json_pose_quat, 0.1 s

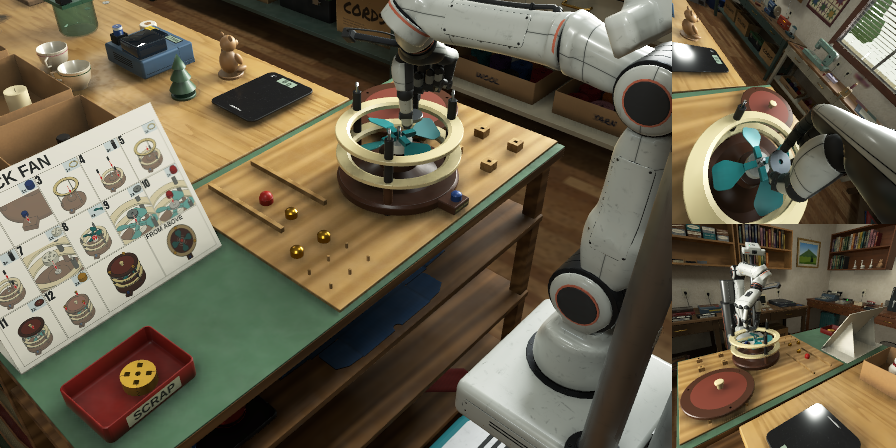R 540 -107 183, 2 -1 -100, 47 -88 2, 24, tips 21 35 176, 22 97 178, 9 64 89, -14 61 79, -31 59 72. Base. Camera -240 860 883, 56 -54 -62, -71 -70 -3
{"arm": {"position": [0.540, -0.107, 0.183], "rotation": [0.006, 0.971, 0.240, 0.008], "gripper": 0.024, "thumb": [0.021, 0.035, 0.176], "index": [0.022, 0.097, 0.178], "middle": [0.009, 0.064, 0.089], "ring": [-0.014, 0.061, 0.079], "little": [-0.031, 0.059, 0.072]}, "base": [0.000, 0.000, 0.000]}

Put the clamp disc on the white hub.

{"arm": {"position": [0.540, -0.108, 0.179], "rotation": [0.002, 0.972, 0.236, 0.002], "gripper": 0.009, "thumb": [0.022, 0.042, 0.175], "index": [0.022, 0.089, 0.177], "middle": [0.009, 0.063, 0.089], "ring": [-0.015, 0.062, 0.079]}}
